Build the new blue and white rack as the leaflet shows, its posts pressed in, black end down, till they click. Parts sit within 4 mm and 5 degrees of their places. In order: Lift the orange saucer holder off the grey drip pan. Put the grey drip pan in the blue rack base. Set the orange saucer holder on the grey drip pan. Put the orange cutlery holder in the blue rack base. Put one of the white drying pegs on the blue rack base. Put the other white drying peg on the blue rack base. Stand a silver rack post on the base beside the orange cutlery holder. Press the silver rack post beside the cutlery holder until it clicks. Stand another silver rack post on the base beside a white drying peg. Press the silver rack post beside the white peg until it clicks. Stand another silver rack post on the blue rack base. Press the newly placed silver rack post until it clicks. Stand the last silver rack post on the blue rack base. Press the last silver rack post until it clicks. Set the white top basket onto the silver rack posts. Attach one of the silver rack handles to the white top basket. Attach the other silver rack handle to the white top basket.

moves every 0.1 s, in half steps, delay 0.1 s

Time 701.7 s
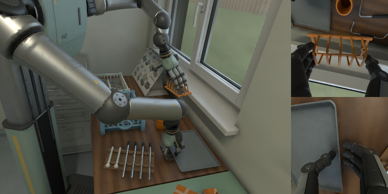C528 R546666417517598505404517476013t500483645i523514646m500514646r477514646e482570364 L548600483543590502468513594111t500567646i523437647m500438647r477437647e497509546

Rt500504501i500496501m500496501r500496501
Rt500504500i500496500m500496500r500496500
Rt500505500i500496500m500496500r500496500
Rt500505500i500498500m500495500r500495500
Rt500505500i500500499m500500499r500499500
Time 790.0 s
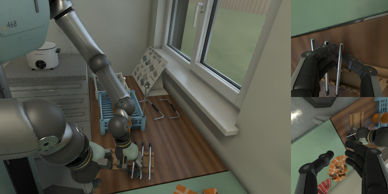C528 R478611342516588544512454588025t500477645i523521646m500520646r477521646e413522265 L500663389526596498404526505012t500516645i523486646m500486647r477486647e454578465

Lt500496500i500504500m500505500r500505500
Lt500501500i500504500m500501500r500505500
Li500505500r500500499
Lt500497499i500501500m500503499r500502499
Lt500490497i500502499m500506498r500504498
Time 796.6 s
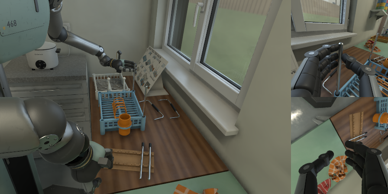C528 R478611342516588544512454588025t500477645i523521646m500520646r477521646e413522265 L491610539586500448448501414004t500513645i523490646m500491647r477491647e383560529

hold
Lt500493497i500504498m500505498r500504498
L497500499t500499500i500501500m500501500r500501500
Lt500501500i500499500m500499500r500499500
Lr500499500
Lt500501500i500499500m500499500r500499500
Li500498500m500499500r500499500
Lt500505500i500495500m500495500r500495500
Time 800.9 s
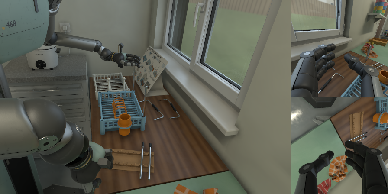C528 R478611342516588544512454588025t500477645i523521646m500520646r477521646e413522265 L495594522585501448448502415021t500520645i523482647m500482647r477482646e371564520

L496532500
L494536501
L494536501
L495534503
L496522505
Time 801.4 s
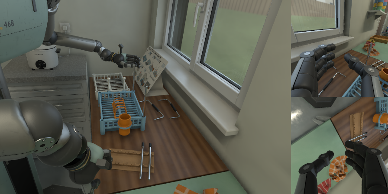C528 R478611341516588545512453588025t500477645i523521646m500520646r477521646e413522265 L495595522586502448448507415021t500520645i523482647m500482647r477481647e372564521

L496510505
L496504505
L496500505
hold
hold
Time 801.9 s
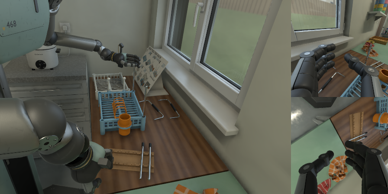C528 R478611342516588544512454588025t500477645i523521646m500520646r477521646e413522265 L495594522585502448448503415021t500520645i523482647m500482647r477482646e371564520

hold
hold
hold
hold
hold
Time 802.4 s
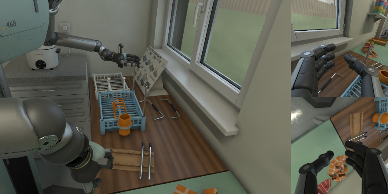C528 R478611342516588544512454588025t500477645i523521646m500520646r477521646e413522265 L495594522585501448448502415021t500520645i523482647m500482647r477482646e371564520

hold
hold
L496476500498500501500
L496446497501502502500r500499501
L502428486509506504500
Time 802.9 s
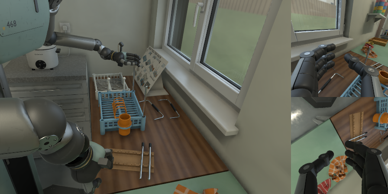C528 R478611342516588544512454588025t500477645i523521646m500520646r477521646e413522265 L495591522585502448448502415021t500520645i523482647m500482647r477482646e371564520

L505426466515510508500e486468521
L508440442518512509500
L512458419521514510500r500501500
L517482403522516511500
L518500396522516511500
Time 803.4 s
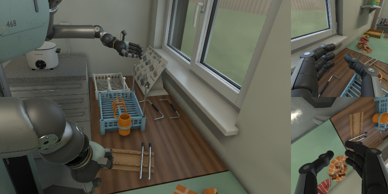C528 R478611342516588544512454588025t500477645i523521646m500520646r477521646e413522265 L498576508579517441439510421021t500520645i523482647m500482647r477482647e368558524

L516512392522514511500
L514520393521512510500
L513526394522512509500e540500520
L511530395522512509500
L508534399522512509500
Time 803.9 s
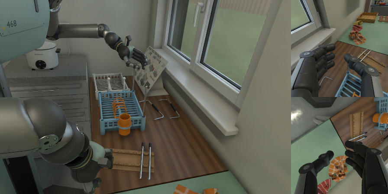C528 R478611342516588544512454588025t500477645i523521646m500520646r477521646e413522265 L502582479569537438429519433021t500520645i523482647m500482647r477482647e376558528

L510536398522512509500
L507538397522512509500
L506538398525512509500
L502540400527512509500
L502542400527512509500
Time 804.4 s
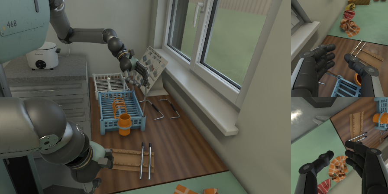C528 R478611342516588544512454588025t500477645i523521646m500520646r477521646e413522265 L504593451558556441420527446021t500520645i523482647m500482647r477482647e394562530

L499544399527512509500
L498548400527512509500
L496550401530512509500
L494552402531512508500
L493554404533512508500
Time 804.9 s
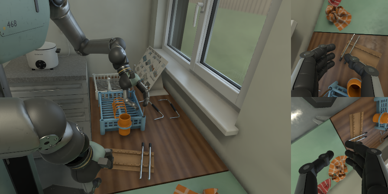C528 R478611342516588544512454588025t500477645i523521646m500520646r477521646e413522265 L504607424548574453413533463021t500520645i523482647m500482647r477482647e420573517

L491558405534512509500
L491560408534512509500
L491566412536514508500
L491574421538514507500
L494580429536512508500
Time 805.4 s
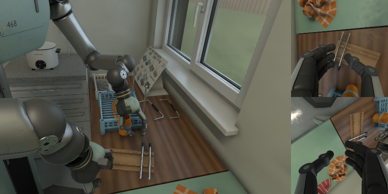C528 R478611342516588544512454588025t500477645i523521646m500520646r477521646e413522265 L502624400538589475408535485021t500520645i523482647m500482647r477482647e441582487

L499590442534512509500
L507594458531512508500
L514588479523508506500e550470454
L517572493513504504500e541472474
L513542502505502502500
